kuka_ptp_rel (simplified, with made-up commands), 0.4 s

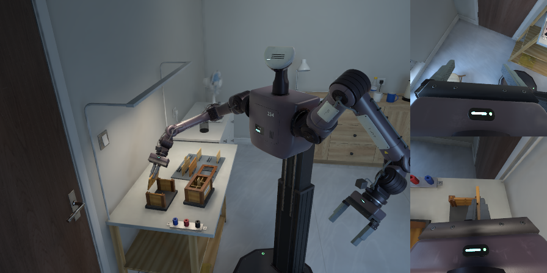R joints -8 64 0 80 -43 12 -158, 526 -472 182, 66 35 -67, 65 -72 26, 6. L joints 154 32 91 122 75 20 -84, 269 510 377, 65 -21 -73, -38 -92 -8, 110. Torso joints 862. Base. Camera 1019 910 1055, -48 -78 -41, -84 54 -4

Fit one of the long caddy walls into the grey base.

R: PTP_REL {A1 1.18, A2 -0.82, A3 -1.72, A4 -1.41, A5 0.59, A6 0.20, A7 -1.10}
R: GRIP(0.5)
